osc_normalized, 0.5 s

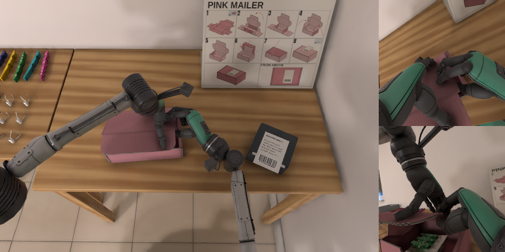R 603 -72 131, 24 90 -36, 78 4 62, 2, tips 12 34 124, 22 49 123, 6 54 124, -10 43 56, -22 42 51. L 583 -62 121, -37 -14 -92, -91 -13 39, 96, tips 15 37 105, 21 -129 107, 4 -132 106, -13 -131 105, -30 -123 86. Base. Camera 228 -143 781, 49 0 -87, 0 -100 0

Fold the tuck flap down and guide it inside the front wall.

[0.013, 0.003, 0.013, -0.007, 0.031, -0.006, 1.00, 0.000, 0.000, 0.000, 0.007, 0.010, 0.006, -0.001, 0.007, 0.005, 0.000, 0.000, 0.000, 0.000, 0.000, 0.000, 0.066, 0.007, -0.088, 0.010, -0.164, -0.002, -1.00, -0.005, 0.001, 0.007, 0.000, 0.000, 0.000, -0.002, 0.017, 0.013, 0.000, 0.000, 0.000, 0.000, 0.000, 0.000, 0.000, 0.000, 0.000]
